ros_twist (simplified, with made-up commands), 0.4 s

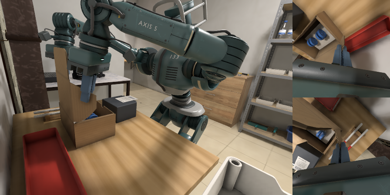R 574 -104 171, 13 16 -98, 77 -63 0, 2. L 574 142 171, 13 -16 -98, 78 63 0, 3. Base. Camera 693 504 296, -64 -70 -31, -75 66 8

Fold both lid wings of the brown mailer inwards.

right_twist: {linear: {x: -0.023, y: 0.022, z: 0.000}, angular: {x: 0.01, y: -0.03, z: -0.65}}
right_gripper: {position: 0.005}
left_twist: {linear: {x: -0.024, y: -0.022, z: -0.001}, angular: {x: 0.00, y: -0.03, z: 0.67}}
left_gripper: {position: 0.005}
cmd_vel: {linear: {x: 0.000, y: 0.000}, angular: {z: 0.000}}
